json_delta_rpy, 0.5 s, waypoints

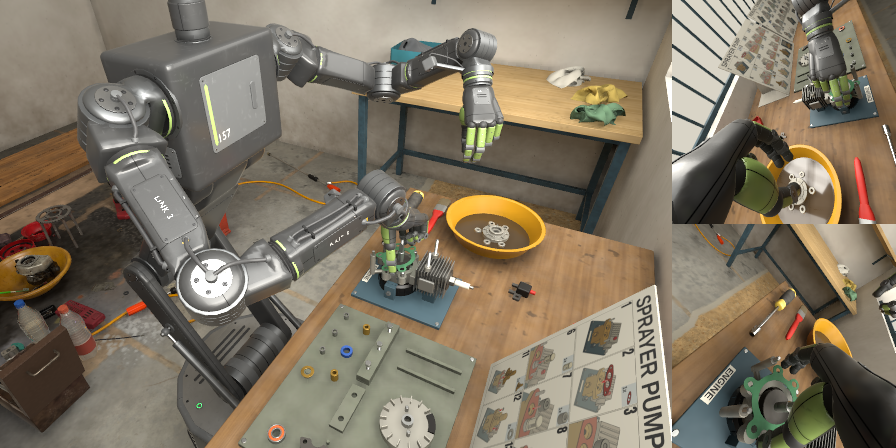R 442 43 899, 16 -2 -99, -7 100 -3, 86, tips 15 -3 124, 24 97 125, 6 98 125, -10 41 66, -21 39 59. L 494 282 1032, 2 -1 -100, -48 87 -2, 26, tips 15 -26 124, 23 -67 125, 6 -67 125, -10 -40 66, -21 -39 60. Base. Camera 662 -599 1476, -40 69 -60, 87 49 -2

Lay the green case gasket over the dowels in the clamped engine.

{"right": {"position": {"x": 0.2, "y": 0.1, "z": 0.5}, "grip": 0.75, "thumb": {"thumb_x": 0.1, "thumb_y": 6.7, "thumb_z": 0.1}, "index": {"index_x": 0.0, "index_y": -7.8, "index_z": 0.0}, "middle": {"middle_x": 0.0, "middle_y": -8.7, "middle_z": 0.5}, "ring": {"ring_x": 0.0, "ring_y": 0.0, "ring_z": -0.6}, "little": {"little_x": 0.2, "little_y": -0.1, "little_z": 0.0}}, "left": {"position": {"x": -0.2, "y": 0.0, "z": 0.1}, "thumb": {"thumb_x": -0.1, "thumb_y": 0.5, "thumb_z": 0.5}, "index": {"index_x": 0.0, "index_y": -0.3, "index_z": 0.0}, "middle": {"middle_x": 0.0, "middle_y": -0.6, "middle_z": 0.0}, "ring": {"ring_x": -0.1, "ring_y": -0.2, "ring_z": -0.7}, "little": {"little_x": 0.3, "little_y": 0.0, "little_z": 0.2}}}
